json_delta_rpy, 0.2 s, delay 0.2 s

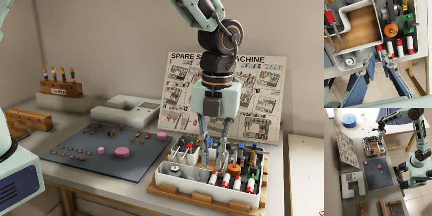R 397 -309 103, 0 1 -100, 25 -97 0, 18. Base. Camera -104 -544 449, 74 56 -37, 60 -80 -2

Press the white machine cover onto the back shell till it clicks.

{"arm": {"position": {"x": 21.2, "y": 41.4, "z": 0.9}, "rotation": {"roll": 0.2, "pitch": -1.3, "yaw": -0.2}, "grip": 0.42}}
